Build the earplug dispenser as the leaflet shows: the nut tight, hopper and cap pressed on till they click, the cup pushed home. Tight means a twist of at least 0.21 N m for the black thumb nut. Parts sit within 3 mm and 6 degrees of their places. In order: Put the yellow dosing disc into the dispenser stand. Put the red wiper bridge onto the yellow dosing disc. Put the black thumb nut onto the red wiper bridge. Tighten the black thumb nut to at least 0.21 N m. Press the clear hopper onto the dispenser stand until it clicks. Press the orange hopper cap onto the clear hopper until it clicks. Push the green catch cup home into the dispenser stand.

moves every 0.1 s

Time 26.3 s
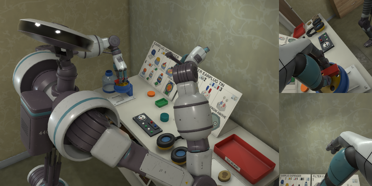C536 R558659544488555583580456541119t521486652i530630654m506630655e555732416 L468759654501600500445500584016t521460653i534424655m509423654e364695621

hold
hold
L501503501498495499500
L501505501495492497500e495499499
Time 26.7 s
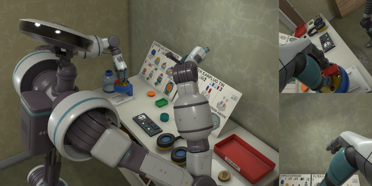C536 R558659544488555583580456541119t521486652i530630654m506630655e555732416 L468760654501600498442502581016t521460653i534424655m509423654e363695621

L500508501495492496500
L499507501496495494500
L499508500497496494500
L499508501
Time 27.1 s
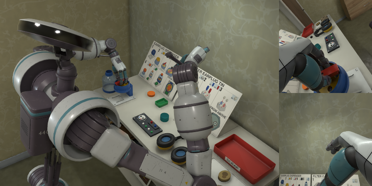C536 R558659544488555583580456541119t521486652i530630654m506630655e555732416 L468763654509599493436511576016t521460653i534424655m509423654e360696620

L500506501499499498500
L500504500500501499500
L500503500500504499500
L499501501500507500500
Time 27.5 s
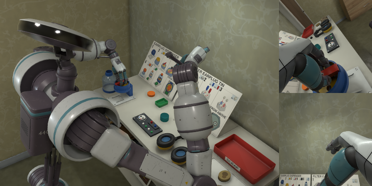C536 R558659544488555583580456541119t521486652i530630654m506630655e555732416 L468764654510599492439512578016t521460653i534424655m509423654e361697619

L499502501500506500500
L500502501500503501500
L501503500500499502500
L501502500501497504500
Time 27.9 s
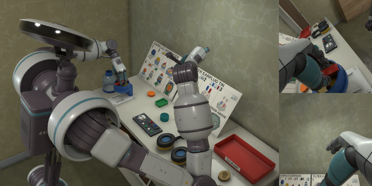C536 R558659544488555583580456541119t521486652i530630654m506630655e555732416 L468765654508599492441511580016t521460653i534424655m509423654e363698620

L501502499503498505500
L501502499504499505500t505470489m499514493
L501503499503500504500
L501503499502501503500
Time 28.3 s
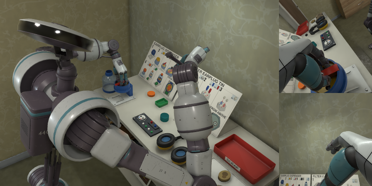C536 R558659544488555583580456541119t521486652i530630654m506630655e555732416 L469766654502600496440504580016t521460653i534424655m509423654e364697620

hold
hold
hold
Lt502484496i499508498m499507498
Lt500501500i500501500m500501500
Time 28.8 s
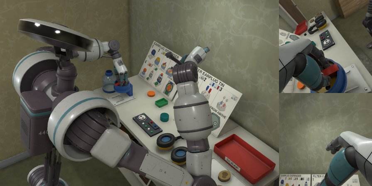C536 R558659544488555583580456541119t521486652i530630654m506630655e555732416 L469766654501600497440503580016t521460653i534424655m509423654e364697620

Li500499500m500499500
hold
Lt500500499i500499500m500499500
L501501500i500499500m500498500
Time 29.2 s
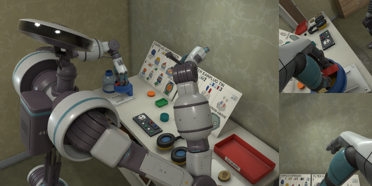C536 R558659544488555583580456541119t521486652i530630654m506630655e555732416 L469766654501600497440503580020t521462653i534423655m509422654e364697620

Lt500504500i500495500m500494500
Lt501506500i500493499m500492500
Li500495500m500490501
Li500498500m500490501
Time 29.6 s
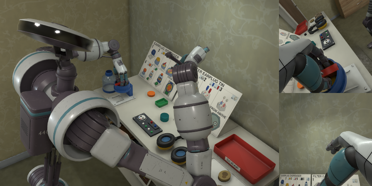C536 R558659544488555583580456541119t521486652i530630654m506630655e555732416 L468766654501600497440503580028t521467653i534417654m509420653e364697620

Lm500489502
Lm500489503
Lm500488503
Lt500497500i499502500m500495502
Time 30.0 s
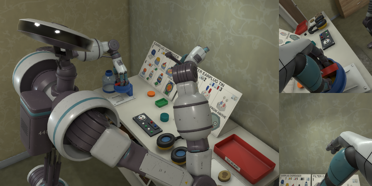C536 R558659544488555583580456541119t521486652i530630654m506630655e555732416 L468766655501600497440503580030t521468653i534416655m509418653e364697620

Lt501492499i499505499m500500501
Lt501487497i499507498m500502499
Lt500503500i500498500m500498501
Lt499507501m500495502
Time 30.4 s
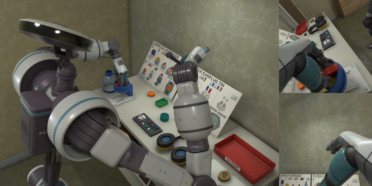C536 R558659544488555583580456541119t521486652i530630654m506630655e555732416 L468766654501600497440503580020t522461652i533421654m509421652e364697620

Lt499508502i501495501m500494503
L501499499i501497500m500492502
L501490499t500505500i500495500m500487502
L504480497501500500500t500505500i500494500m500485502
